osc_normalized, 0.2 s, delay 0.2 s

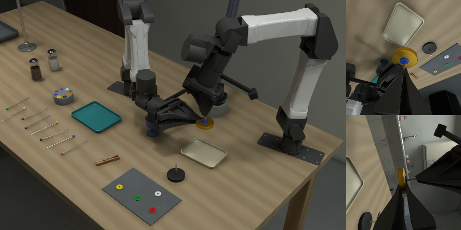R 239 62 930, 24 97 0, -3 1 100, 10. L 243 89 968, 12 -35 -93, 97 25 3, 3. Camera 1159 529 1687, -70 -42 -59, -52 85 1

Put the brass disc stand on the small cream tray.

[0.000, 0.000, 0.017, 0.022, -0.021, 0.000, 0.35, -0.004, 0.003, -0.003, 0.008, 0.009, 0.002, 1.00]
